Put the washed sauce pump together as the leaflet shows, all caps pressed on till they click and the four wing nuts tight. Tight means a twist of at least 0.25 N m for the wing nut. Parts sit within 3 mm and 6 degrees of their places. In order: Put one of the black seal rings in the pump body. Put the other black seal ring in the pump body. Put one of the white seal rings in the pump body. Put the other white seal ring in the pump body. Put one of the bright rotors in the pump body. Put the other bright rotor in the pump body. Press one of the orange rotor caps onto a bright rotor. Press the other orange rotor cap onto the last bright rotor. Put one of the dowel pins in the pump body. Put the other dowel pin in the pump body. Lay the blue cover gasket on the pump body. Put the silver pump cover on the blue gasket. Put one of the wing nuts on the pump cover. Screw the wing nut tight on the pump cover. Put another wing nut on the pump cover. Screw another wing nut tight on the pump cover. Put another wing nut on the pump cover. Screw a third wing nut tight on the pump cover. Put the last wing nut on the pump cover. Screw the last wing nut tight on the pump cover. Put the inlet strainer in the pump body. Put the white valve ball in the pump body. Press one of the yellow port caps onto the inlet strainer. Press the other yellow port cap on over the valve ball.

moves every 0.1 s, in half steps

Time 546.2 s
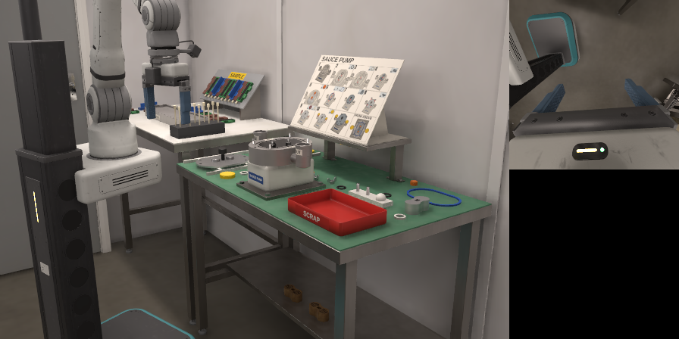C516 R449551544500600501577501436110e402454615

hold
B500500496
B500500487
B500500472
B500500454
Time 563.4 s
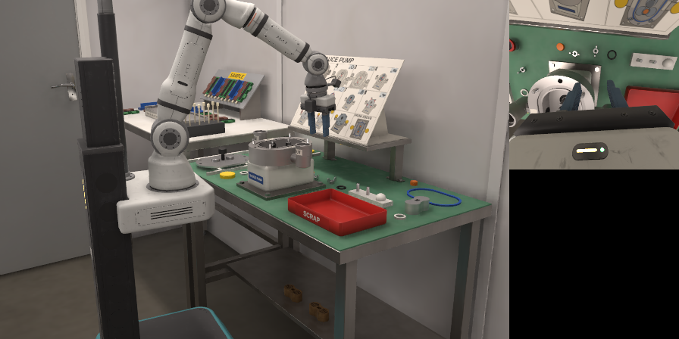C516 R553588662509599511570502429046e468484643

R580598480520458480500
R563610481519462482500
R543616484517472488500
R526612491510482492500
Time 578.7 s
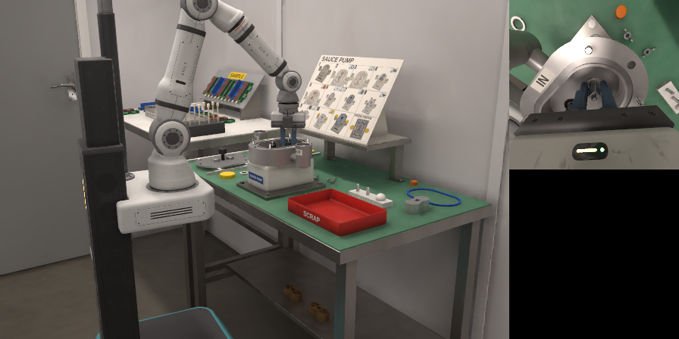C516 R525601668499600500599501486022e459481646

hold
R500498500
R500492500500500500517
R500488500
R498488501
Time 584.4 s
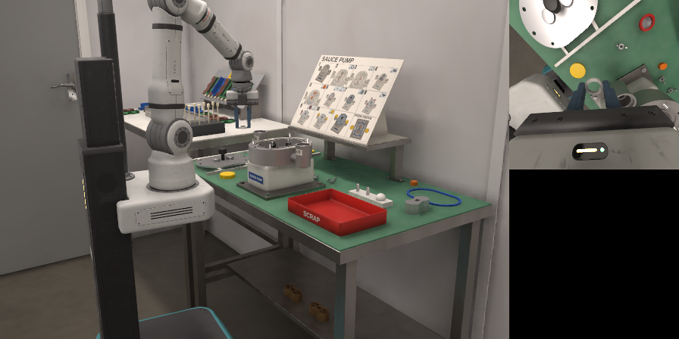C516 R487585700499600500600501503031e436477640

R540472388
R551484388
R563490392
R574496399
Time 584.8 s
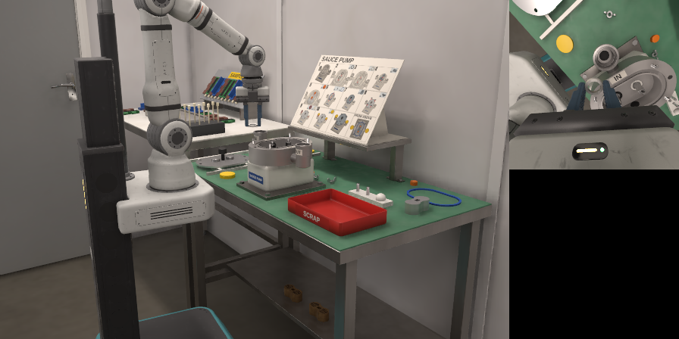C516 R498581677499600501600501503031e428477634

R574504405
R562520423
R546532445
R525540470
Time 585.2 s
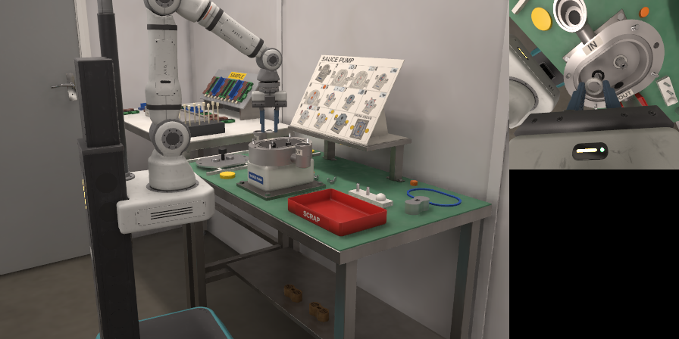C516 R510584661499600501600501503031e434477637

R510542488
R501526497
R500510500
hold
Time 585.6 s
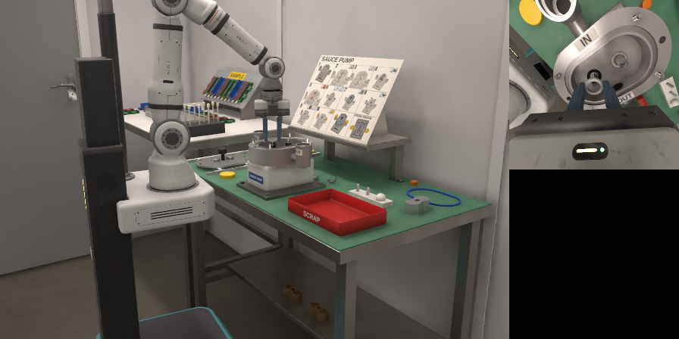C516 R511589660499600500600501503031e438478638

hold
R500512500
R500524500
R500534500
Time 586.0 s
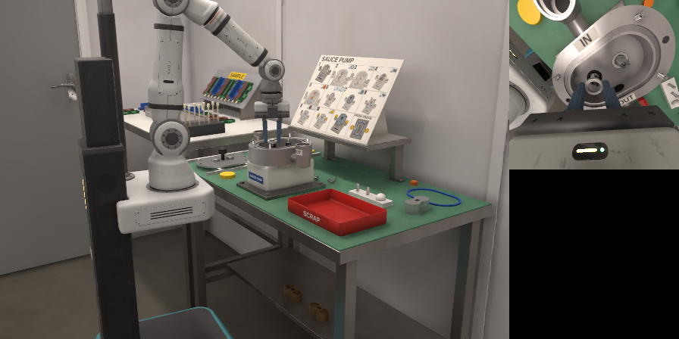C516 R511592660499600500600501503031e440478639

R500536500
R500534500
R501528502
R500520500
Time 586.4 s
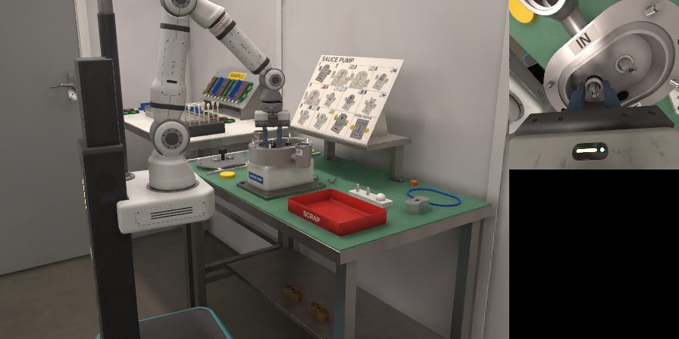C516 R511599660499600500600501503031e445478640

R500512500
R500506500
R498504501500500500510
R500502500500500500508
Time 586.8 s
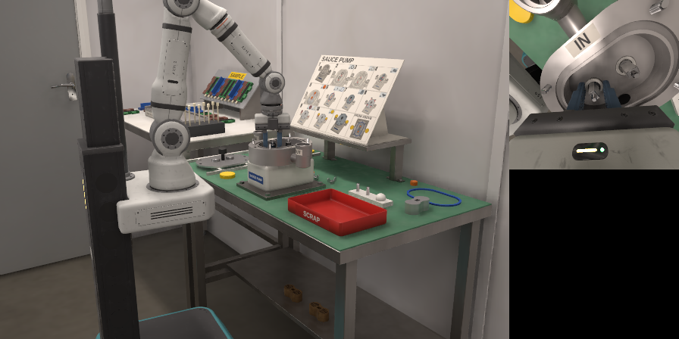C516 R511601660499600500600501503032e446478641

hold
hold
hold
hold
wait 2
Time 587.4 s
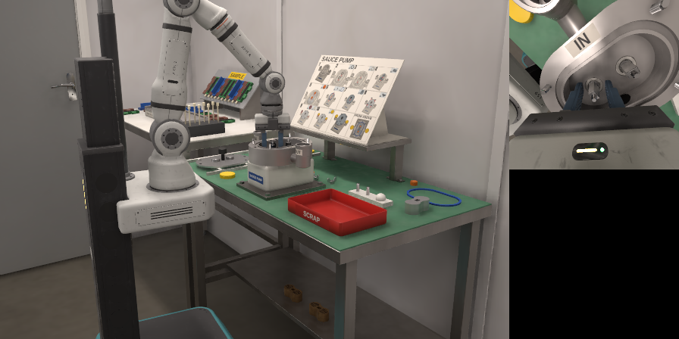C516 R511601660499600500600501503039e447478641

R498480501
R498458501500500500509
R498438507
R499430522
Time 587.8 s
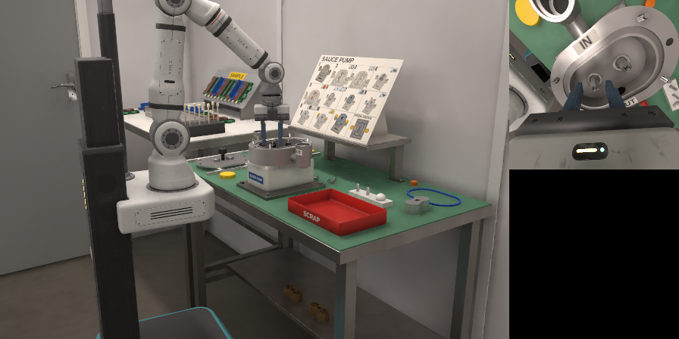C516 R511591661499600500600501503045e441478639

R496440554
R494456585
R493474611500496500500
R493486622500490500500
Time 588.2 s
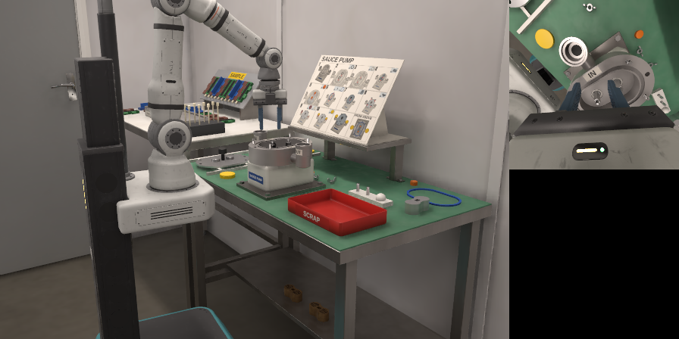C516 R510583680500600499600500505048e439478640

R493498628503480501500
R497508628503470501500
R501520627501462502500
R502530625500458500500
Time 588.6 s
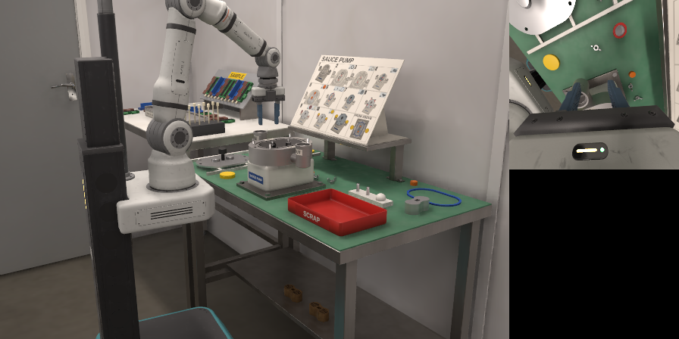C516 R510585706499600499596501528048e448480650

R506540623502458499500
R509546620503460501500
R512554617503464501500
R514558616502468499500
